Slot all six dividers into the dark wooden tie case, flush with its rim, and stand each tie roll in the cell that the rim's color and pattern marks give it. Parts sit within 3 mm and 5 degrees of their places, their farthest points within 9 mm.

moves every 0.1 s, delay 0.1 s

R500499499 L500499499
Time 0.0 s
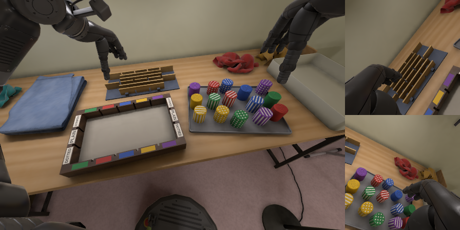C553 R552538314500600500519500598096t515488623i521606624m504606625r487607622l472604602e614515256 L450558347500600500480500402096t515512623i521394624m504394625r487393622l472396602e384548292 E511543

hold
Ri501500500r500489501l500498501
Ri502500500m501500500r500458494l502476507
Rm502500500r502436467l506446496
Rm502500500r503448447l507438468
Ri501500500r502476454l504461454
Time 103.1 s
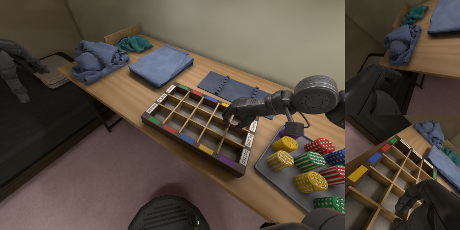C553 R556594314500600500415500553013t515533625i524561626m506561626r490541565l479539560e635553251 L408558319500600500519499402096t515512623i521394624m504394625r487393622l472396602e368548243 E489543

R499445500500505500500t500485500i500516500m500515500
R499442500500507499500t500482500i500518500m500517500
R499448499500507499500t500486500i500513500m500514500
R500459499500506500500
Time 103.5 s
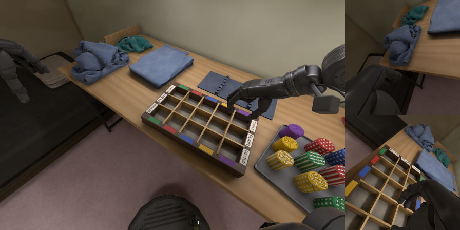C553 R556576314500600500419500558046t515516625i524578626m506578626r490540566l479539560e634551254 L408558319500600500519499402096t515512623i521394624m504394625r487393622l472396602e368548244 E489543

R500475499500504500500
R500488500
hold
hold
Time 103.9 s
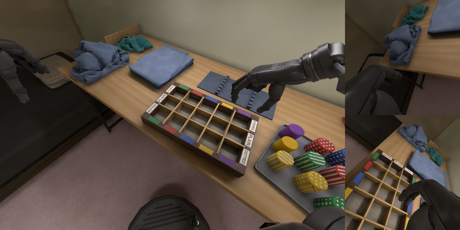C553 R556567314500600500422500562057t515511625i524582626m506583626r490540566l479539560e633548257 L408558319500600500519499402096t515512623i521394624m504394625r487393622l472396602e368548243 E489543

hold
B500501497
B500505488
B499510475
B499515462
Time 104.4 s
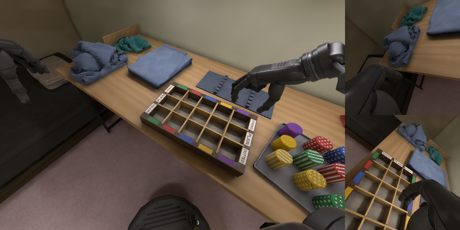C553 R556567314500600500422500562057t515511625i524582626m506583626r490540566l479539560e633547257 L408557319500600499519499402096t515512623i521394624m504394625r487393622l472396602e367548243 E489543

B499520450
B500525439
R499499499 B500528431
B500530424
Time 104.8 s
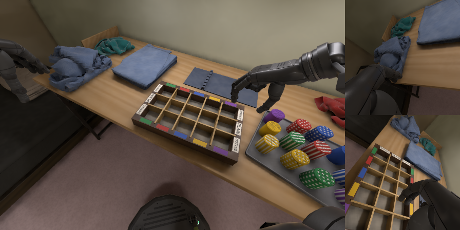C553 R556567314500600500422500562057t515511625i524582626m506583626r490540566l479539560e633548258 L408558319500600500519500402096t515512623i521394624m504394625r487393622l472396602e368548243 E489543

B500532419
B500532418
B500532420
B500530424
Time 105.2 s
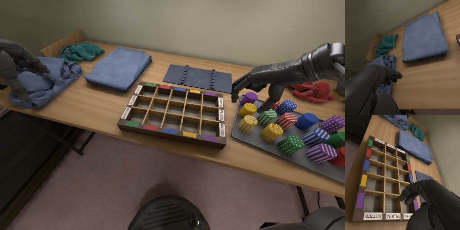C553 R556567314500600500422500562057t515511625i524582626m506583626r490540566l479539560e633548258 L408558319500600499519499402096t515512623i521394624m504394625r487393622l472396602e368548244 E489543

B499528429
B499525436
B499521446
B500517458
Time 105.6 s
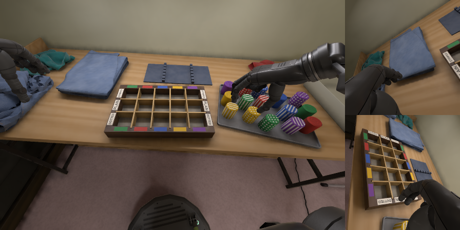C553 R556567314500600500422500562057t515511625i524582626m506583626r490540566l479539560e634548258 L408558319500600499519499402096t515512623i521394624m504394625r487393622l472396602e368548244 E489543

B500512471
B500506485
hold
hold
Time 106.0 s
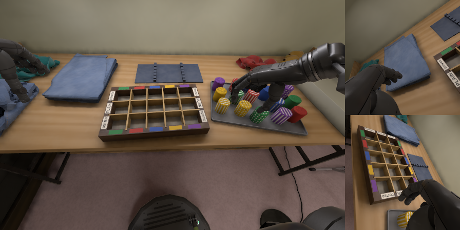C553 R556567314500600500422500562057t515511625i524582626m506583626r490540566l479539560e634548257 L409558319500600499519499402096t515512623i521394624m504394625r487393622l472396602e369548244 E489543

hold
hold
hold
R507502501
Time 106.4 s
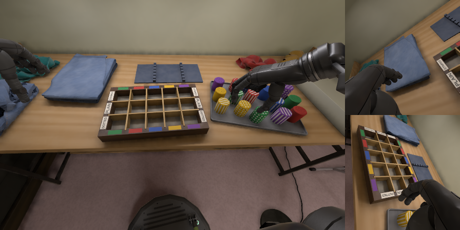C553 R556567314500600500422500562057t515511625i524582626m506583626r490540566l479539560e633548257 L408558319500600500519499402096t515512623i521394624m504394625r487393622l472396602e368548243 E489543

R516505504
R530510509
R540513512
R548517515
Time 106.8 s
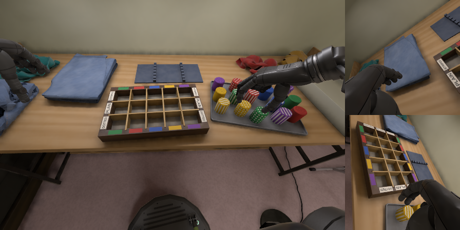C553 R565571317500600500422500562057t515511625i524582626m506583626r490540566l479539560e635552252 L408558319500600500519499402096t515512623i521394624m504394625r487393622l472396602e368548243 E489543

R550517515
R551518516
R551518515e500510487
R551518516e500509491
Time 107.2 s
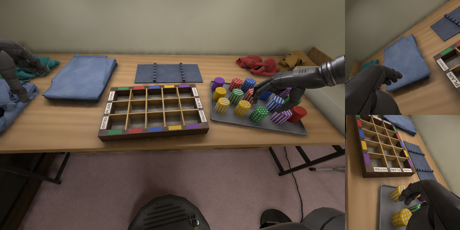C553 R584578323500600500422500562057t515511625i524582626m506583626r490540566l479539560e635556245 L408558319500600500519499402096t515512623i521394624m504394625r487393622l472396602e368548243 E489543

R552517516500501499500
R551517516
R550519515
R548520515
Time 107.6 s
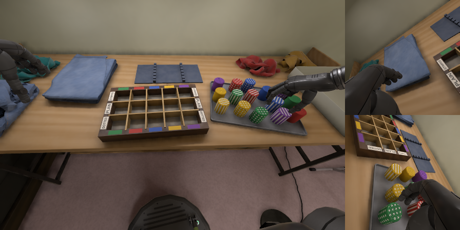C553 R604585330500600500422500563057t515511625i524582626m506583626r490540566l479539560e635557244 L408558319500600500519500402096t515512623i521394624m504394625r487393622l472396602e368548244 E489543

R544520514
R534518511
R523514507
R511507503
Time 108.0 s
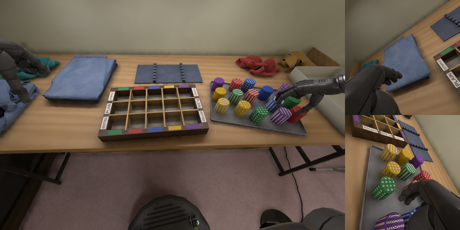C553 R618593334500600500422500563057t515511625i524582626m506583626r490540566l479539560e635556246 L408558319500600499519499402096t515512623i521394624m504394625r487393622l472396602e368548243 E489543

hold
hold
hold
hold
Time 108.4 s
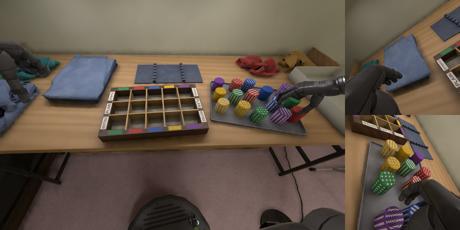C553 R619593334501600500422501563057t515511625i524582626m506583626r490540566l479539560e635555246 L408558319500600500519499402096t515512623i521394624m504394625r487393622l472396602e368548243 E489543

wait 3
R499503499
R499509500
R500515500
R500517500
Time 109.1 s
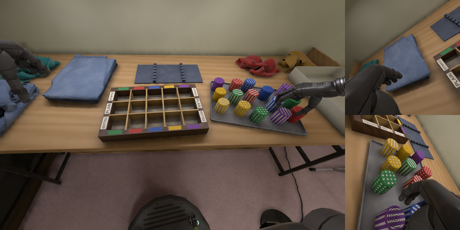C553 R619596335501600500422501563057t515511625i524582626m506583626r490540566l479539560e635556246 L408558319500600500519499402096t515512623i521394624m504394625r487393622l472396602e368548243 E489543

R500516500
R500513499t500503500i500497500m500497500
R500508499t500509500i500492500m500491500
R499504499t500503500i500499500m500498500
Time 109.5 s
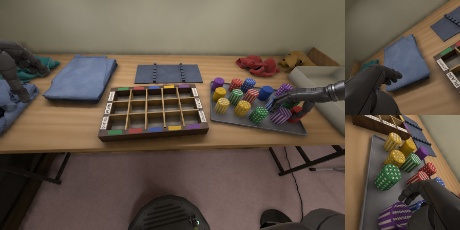C553 R619602335501600500422501563055t515512625i524581626m506582626r490540566l479539560e635556246 L408558319500600499519499402096t515512623i521394624m504394625r487393622l472396602e368548243 E489543

Rt500504499i499499499m500498499r500500498l500501498
Rt500503500i500496500m500496500r500500501l500501500
Rt500504500i500495500r500500501
Rt500504500i500495500l500500501
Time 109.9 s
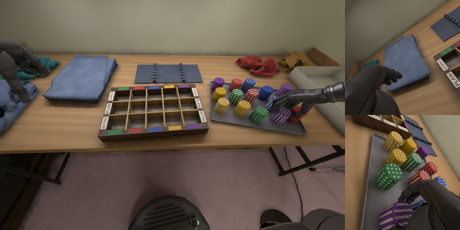C553 R619603335501600500422501563043t515518625i524575625m506576626r490540566l479540559e635556246 L408558319500600499519499402096t515512623i521394624m504394625r487393622l472396602e368548243 E489543

Ri500499500
Rt500504499i500498500m500498499r500500498l500500498
Rr500500497
Rt500504500l500500497
R500493499m500498500r500500497e499504500
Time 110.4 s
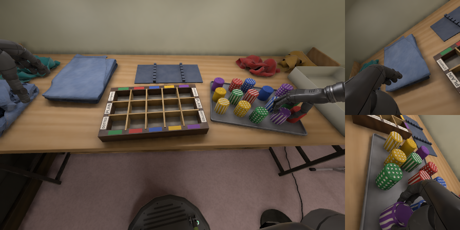C553 R619603335501600500422501563038t515521624i524573625m506574625r490540564l478540558e635556246 L408558319500600499519499402096t515512623i521394624m504394625r487393622l472396602e368548243 E489543

R500484499i500499500
R499470500t500503500i500498500m500497500l501500499
R498454500r500501499
R489449502i500498500
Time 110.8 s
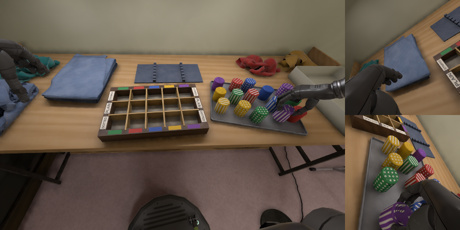C553 R619596334501600500422501563035t515522625i524572626m506572625r490540562l479540556e635556246 L408557319500600499519499402096t515512623i521394624m504394625r487393622l472396602e368548243 E489543

R474455507i500498500r500500501
R457470512500500500500l500500501
R446485515m500498500
R441495517r499500501
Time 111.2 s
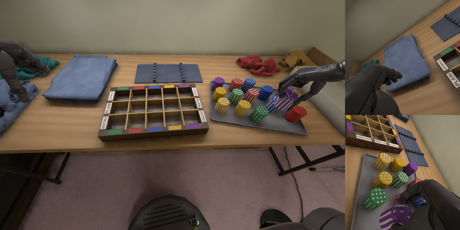C553 R606580339501600500422500563034t515522625i524571626m506571625r490540563l479540557e634552252 L408558319500600499519499402096t515512623i521394624m504394625r487393622l472396602e368548243 E489543

R439499517l500500501
R439499518r500500501
R439499517r500500501
R440499517r500500501e488484533
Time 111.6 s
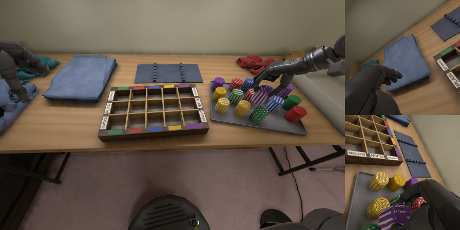C553 R584581345501600500422501563033t515522625i524571626m506571626r490540564l479540558e632547262 L408558319500600499519499402096t515512623i521394624m504394625r487393622l472396602e368548243 E489543

R440498517l500500501e485481533 Le500497499
R441499517e482480535
R440499517e478481537
R440498517e475482538
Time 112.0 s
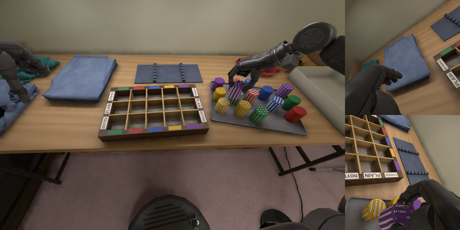C553 R561581352501600500422501563033t515522625i524571626m506571626r490540564l478540558e625540276 L408558319500600499519499402096t515512623i521394624m504394625r487393622l472396602e368548243 E489543

R440498517e472484538
R441498517e468484538
R440499517i500499500e464486538
R441501517e462487536
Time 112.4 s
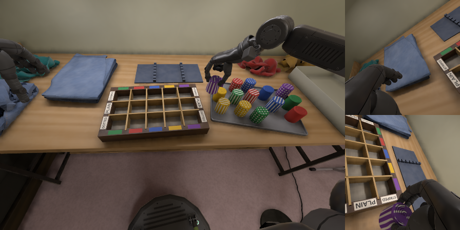C553 R541581358501600500422501563033t515522625i524571626m506571626r490540564l478540558e616535287 L408558319500600499519499402096t515512623i521394624m504394625r487393622l472396602e368548243 E489543

R443504517r500500501e460490534
R451506514e463493528
R463510510e472498520
R479508506
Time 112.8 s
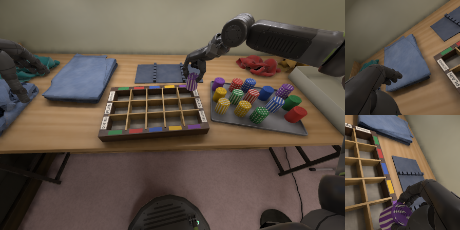C553 R521583364501600500422501563033t515523625i524570626m506571626r490540565l478540559e602531300 L409558319500600499519499402096t515512623i521394624m504394625r487393622l472396602e368548243 E489543

R492504502
R499500500
hold
hold
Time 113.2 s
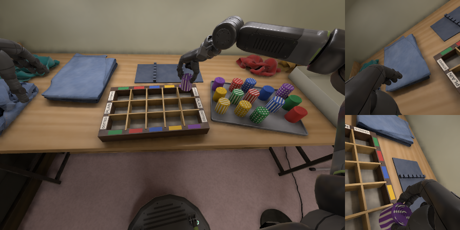C553 R517585365501600500422501563033t515523625i524570626m506571626r490540565l478540559e597531303 L409557319500600500519499402096t515512623i521394624m504394625r487393622l472396602e368548243 E489543

hold
hold
R502499499
hold
hold
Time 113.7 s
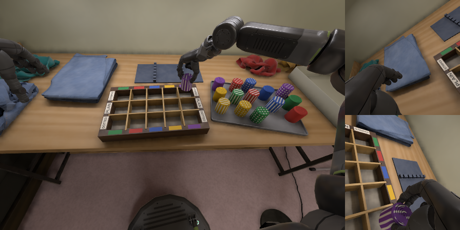C553 R517585365501600500422500563033t515523625i524570626m506571626r490540565l478540559e598531303 L409558319500600499519499402096t515512623i521394624m504394625r487393622l472396602e368548243 E489543

hold
R501508498
R501519497
R501532497
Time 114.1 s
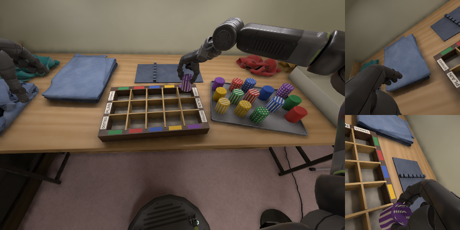C553 R517586365501600500422500563033t515523625i524570626m506571626r490540565l478540559e598531303 L409558319500600500519499402096t515512623i521394624m504394625r487393622l472396602e368548243 E489543

R501536498
R501532499e498512504
R501522499e497505503
R500511499t500498500i500502500m500502500e499502501
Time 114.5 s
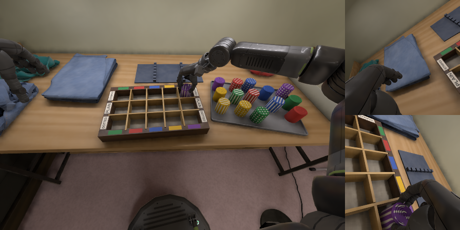C553 R518599365501600500422501563033t515523625i524570626m506571626r490540565l478540559e598537304 L409558319500600499519499402096t515512623i521394624m504394625r487393622l472396602e368548243 E489543

Rt500492500i500508500m500508500l501499501
R500500499t500489500i500512500m500512500r500500501
Rt500490500
Ri500506500
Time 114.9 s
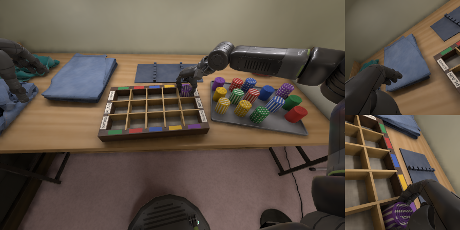C553 R518601365501600500422500563052t515513625i524579626m506581626r490540566l479539560e598537304 L409557319500600499519499402096t515512623i521394624m504394625r487393622l472396602e368548243 E489543

Ri500505500
Ri500506500
hold
R500495500i500506500
R500486500i501506499
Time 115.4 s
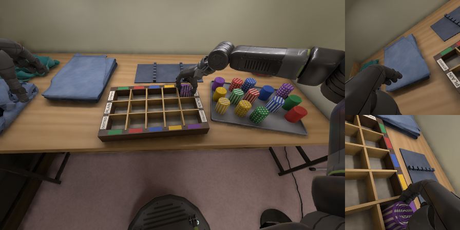C553 R518601365501600500422500563056t515510625i523581626m506583626r490540566l479539560e598537304 L409557319500600500519499402096t515512623i521394624m504394625r487393622l472396602e368548243 E489543

R504474498i501506499
R513463496i500499500
R528466492
R544478489i500497501e532499475
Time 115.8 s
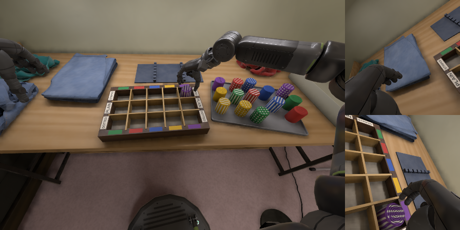C553 R521591364501600500422500563059t515510625i524586625m506583626r490540566l479539560e600535302 L409558319500600499519499402096t515512623i521394624m504394625r487393622l472396602e368548243 E489543

R555493485i500498500e538506469
R560499485e538509466
R560500485e535511466
R559499485
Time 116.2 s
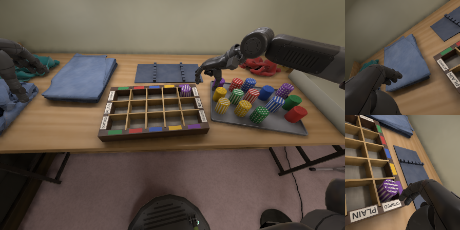C553 R543588359500600501422500563058t515510625i524583625m506583626r490540566l479539560e616537288 L408558319500600500519500402096t515512623i521394624m504394625r487393622l472396602e368548243 E489543

R559499485
R558498485
R559499485
R559499485
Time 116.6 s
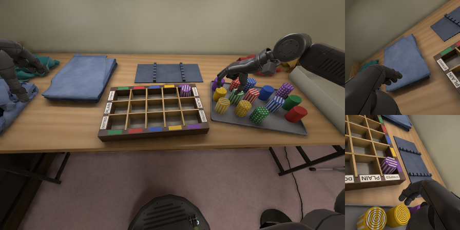C553 R565588353500600500422500563058t515510625i524583625m506583626r490540566l479539560e626543274 L408557319500600499519499402096t515512623i521394624m504394625r487393622l472396602e368548243 E489543

R560499485
R559499485
R559499485
R559498485
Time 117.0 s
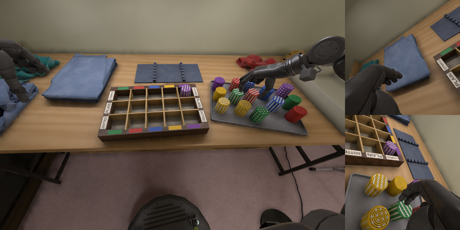C553 R585588349500600500422500563058t515510625i524583625m506583626r490540566l479539560e631547265 L408557319500600500519499402096t515512623i521394624m504394625r487393622l472396602e368548243 E489543

R559499485
R558498485
R559499485
R558498485
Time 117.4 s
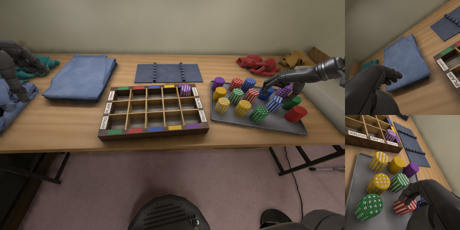C553 R608588344500600500422500563058t515510625i524583625m506583626r490540566l479539560e634550256 L408557319500600499519499402096t515512623i521394624m504394625r487393622l472396602e368548243 E489543

R558501485
R555505485
R547509487
R535511490
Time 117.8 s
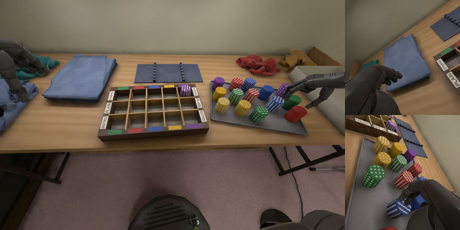C553 R631590338500600500422500563058t515510625i524583625m506583626r490540566l479539560e634552251 L408557319500600499519499402096t515512623i521394624m504394625r487393622l472396602e368548243 E489543

R520508494
R508504498
hold
hold
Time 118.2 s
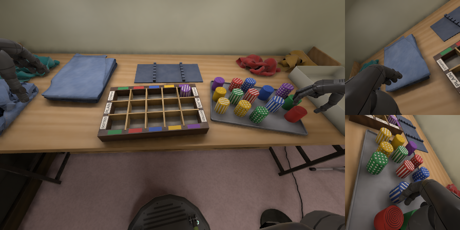C553 R637593336500600500422500563058t515510625i524583625m506583626r490540566l479539560e634552251 L408557319500600500519499402096t515512623i521394624m504394625r487393622l472396602e368548243 E489543

hold
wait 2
R498498499
R497498499
hold
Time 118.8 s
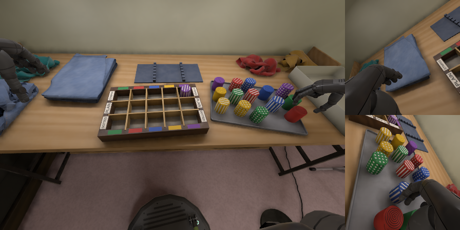C553 R637593337500600500422500563058t515510625i524583625m506583626r490540566l479539560e634552251 L408557319500600499519499402096t515512623i521394624m504394625r487393622l472396602e368548243 E489543

hold
hold
R500504499
R500509499
R501515499
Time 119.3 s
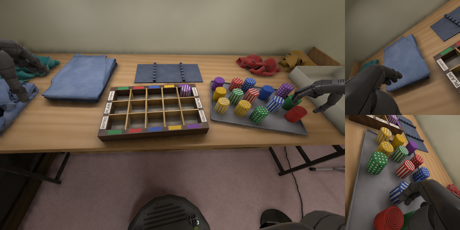C553 R637594337501600500422500563058t515510625i524583625m506583626r490540566l479539560e634552251 L408557319500600499519499402096t515512623i521394624m504394625r487393622l472396602e368548243 E489543

R500517500
R500517499
R499513499t500502500i500497500m500497500
R499508499t500508500i500492500m500491500
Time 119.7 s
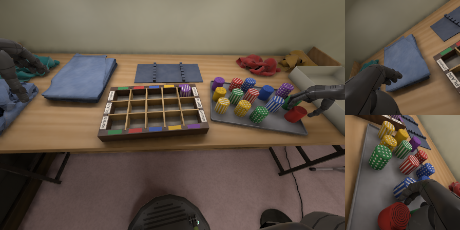C553 R637601337500600500422500563057t515510625i524583625m506582626r490540566l479539560e634552251 L408557319500600499519499402096t515512623i521394624m504394625r487393622l472396602e368548243 E489543

Rt500501500i500499500m500499500
Rt500504500i500498500m500498500r500500499l500501499
Rt500501500i500498500m500497500r500499500l500501500
R499499499t500504500i500495500m500494500
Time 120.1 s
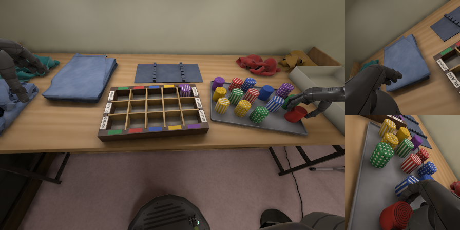C553 R637602337500600500422500563048t515515625i524579625m506578626r490540565l479539559e634552251 L408557319500600499519499402096t515512623i521394624m504394625r487393622l472396602e368548243 E489543

Rt500504500i500495500m500495500r500500501l500500501
Rt500505500i500495500
Rt500505500i500497500
Rt500504499m500497499r500500499l500500499
Rt500504499i500498500m500496499r500500497l500500498
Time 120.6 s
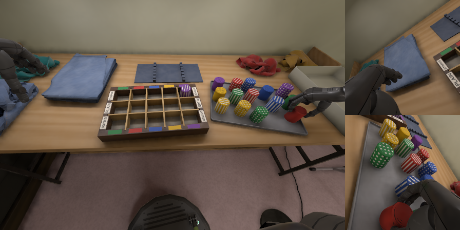C553 R637602337500600500422500563040t515519625i524573626m506573626r490540566l478539560e634552251 L408557319500600499519499402096t515512623i521394624m504394625r487393622l472396602e368548243 E489543

Rt500504499m500496499
Rr500500497l501500497
R499497499i500498500m500497500r500501498
R499489499r500501498
R499478499
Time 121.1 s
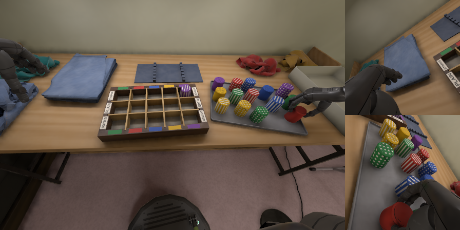C553 R637602337500600500422500563036t515520624i524572626m506571625r490540562l479540556e634552251 L408557319500600499519499402096t515512623i521394624m504394625r487393622l472396602e368548243 E489543

R499462500i500498499
R496451500
R483451500t500502500i500499500r500500501
R468460500l500500501
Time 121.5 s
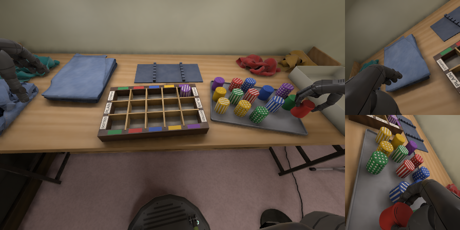C553 R636588337500600500422500563035t515520624i524571625m506570625r490541562l479539556e634551252 L408557319500600499519499402096t515512623i521394624m504394625r487393622l472396602e368548243 E489543

R452477500t500501500
R443489501r500500501
R439498501r500500501l500500501
R438499501r500500501
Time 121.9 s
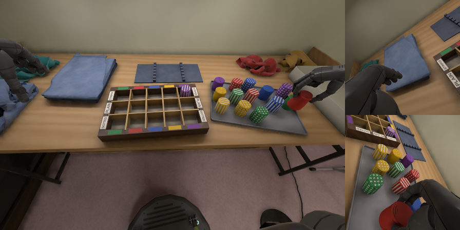C553 R618580337501600500422501563035t515520624i524571626m506570625r490541563l479540557e635551251 L408557319500600499519499402096t515512623i521394624m504394625r487393622l472396602e368548243 E489543

R438500501
R438499501r500500501
R438498501
R439498501l500500501
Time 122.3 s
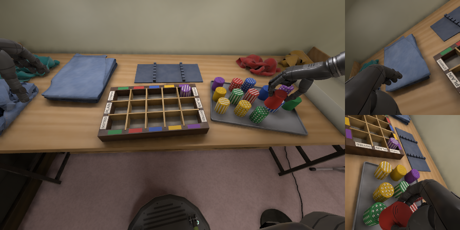C553 R595581338501600500422501563035t515520624i524571626m506570625r490541564l479539558e634550254 L408557319500600499519499402096t515512623i521394624m504394625r487393622l472396602e368548243 E489543

R439499500
R439499500
R439499501e491490527 Le500500501
R438498501
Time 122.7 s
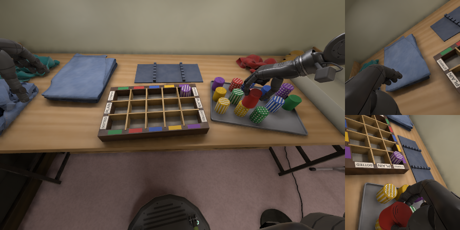C553 R572581338501600500422501563035t515520624i524571626m506570625r490541564l478539559e632548263 L408557319500600499519499402096t515512623i521394624m504394625r487393622l472396602e368548243 E489543

R439498501
R439499500
R440500501
R439499501e475485540
